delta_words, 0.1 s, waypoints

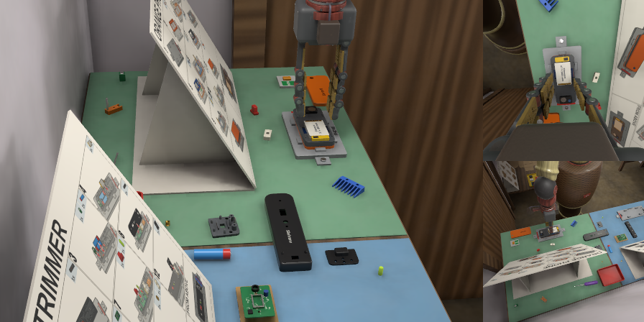R 142 548 1059, 0 100 0, -100 0 -8, 42. Base. Camera 1418, 1 53 85, 100 -2 0

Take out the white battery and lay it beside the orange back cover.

R left 1 down 4 near 4 tipnear 1 ccw 2 B501500500
